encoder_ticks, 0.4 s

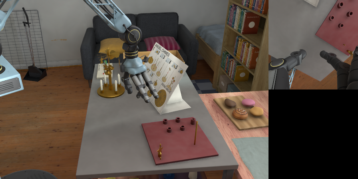R joints 54 39 25 106 -29 40 77, 595 -387 195, 0 -6 -100, 4 -100 6, 38, tips 0 -32 176, 30 119 162, 0 30 178, -30 125 157. Torso joints 588. Camera -62 -1254 798, 53 70 -48, 79 -61 -2
2657,2488,2332,3249,1716,2502,2919,38,0,-32,176,30,119,162,0,30,178,-30,125,157,588

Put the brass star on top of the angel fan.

2723,2551,2316,3185,1699,2494,2842,39,0,-32,175,30,124,156,0,30,178,-30,124,157,589
